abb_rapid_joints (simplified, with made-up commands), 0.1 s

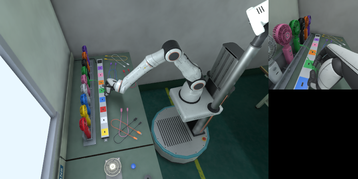R joints 7 33 104 118 -47 -8, 717 -229 82, 50 -10 -86, -15 -99 3, 2, tips 24 50 154, 26 82 156, 9 64 89, -14 61 79, -31 60 72. Torso joints 479. Base. Camera 675 661 1137, -15 -62 -77, -97 24 -1
MoveAbsJ [7.5,32.8,103.9,118.0,-47.3,-7.6], v10, fine, tool0;
g_MoveTo 1.6;
Set_thumb [24.1,50.0,154.2];
Set_index [25.9,81.8,156.4];
Set_middle [9.1,63.9,88.9];
Set_ring [-14.3,61.0,79.2];
Set_little [-31.2,59.5,72.1];
Set_torso [479.5];
Set_base [0.0,0.0,0.0];

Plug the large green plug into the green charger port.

MoveAbsJ [9.8,32.8,107.0,102.0,-43.1,8.7], v800, fine, tool0;
g_MoveTo 0.0;
Set_thumb [25.6,62.5,148.7];
Set_index [27.9,69.8,150.9];
Set_middle [9.0,64.0,88.7];
Set_ring [-14.7,61.1,79.1];
Set_little [-30.4,59.2,72.4];
Set_base [0.1,0.0,0.0];
